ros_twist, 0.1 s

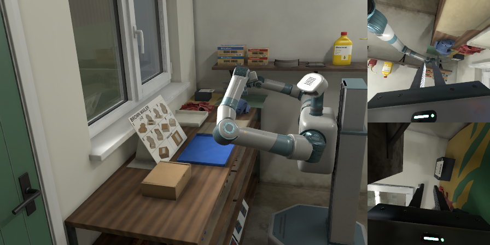R 681 -691 140, 99 -4 -12, -12 0 -99, 32. L 420 -97 298, -1 -89 -46, 95 14 -29, 22. Base. Camera 139 1893 821, 30 -89 -34, -95 -30 -6

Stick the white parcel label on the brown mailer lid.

right_twist: {linear: {x: 0.060, y: -0.138, z: -0.087}, angular: {x: -0.01, y: 0.23, z: 0.09}}
right_gripper: {position: 0.032}
left_twist: {linear: {x: 0.000, y: 0.000, z: 0.000}, angular: {x: 0.00, y: 0.00, z: 0.00}}
left_gripper: {position: 0.022}
cmd_vel: {linear: {x: 0.000, y: 0.000}, angular: {z: 0.00}}
